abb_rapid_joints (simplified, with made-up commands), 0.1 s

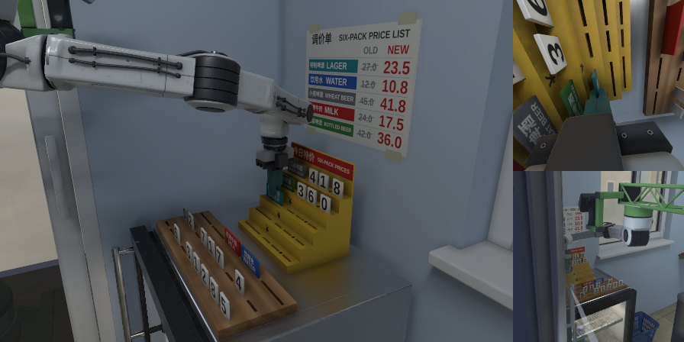R joints 19 83 -105 56 -88 73 -56, 922 130 125, 0 0 -100, -100 -6 0, 4. Torso joints 578. Base. Camera 490 -752 492, 37 88 -30, 92 -40 -1
MoveAbsJ [18.9,82.8,-105.4,56.0,-87.5,73.2,-55.9], v10, fine, tool0;
g_MoveTo 3.8;
Set_torso [578.0];
Set_base [0.0,0.0,0.0];

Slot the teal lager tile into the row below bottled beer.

MoveAbsJ [18.8,82.4,-105.5,55.9,-87.7,72.9,-55.9], v40, fine, tool0;
g_MoveTo 0.0;
Set_base [0.1,0.1,0.0];
